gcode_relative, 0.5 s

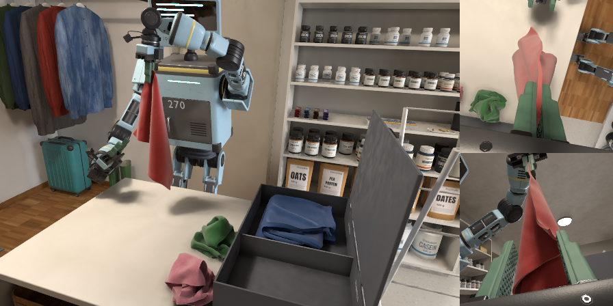R 474 -100 1063, -5 64 76, 100 7 1, 44. L 462 33 1327, 0 -12 -99, -100 0 0, 3. Base. Camera 1453 667 1467, -90 -28 -35, -31 95 4

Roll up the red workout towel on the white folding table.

T1 G91 G1 X27.2 Y2.7 Z-2.8 A-2.5 B-0.2 C10.1 S39.7
T2 G91 G1 X0.0 Y0.0 Z0.0 A0.0 B0.0 C0.0 S0.8
